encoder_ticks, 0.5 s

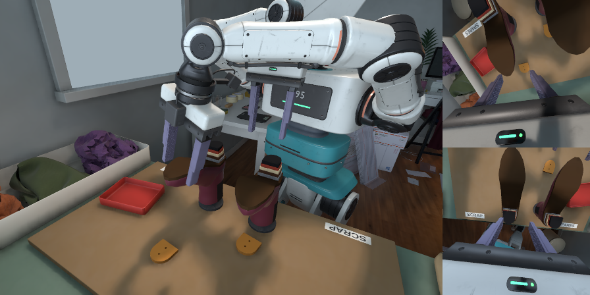R joints 118 5 -80 92 -63 100 -108, 340 43 311, 4 0 -100, 33 -94 2, 72. L joints 122 4 -122 53 -38 76 44, 577 1 267, 6 -26 -96, -9 96 -27, 76. Torso joints 273. Base. Camera 790 378 522, -60 -68 -43, -76 65 3
3395,2109,1135,3098,1328,3189,824,72,3432,2095,656,2655,1618,2916,2546,76,273,0,0,2048

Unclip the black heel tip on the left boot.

3347,2068,1108,3091,1304,3147,825,72,3340,2125,621,2660,1618,2791,3085,76,273,0,0,2048
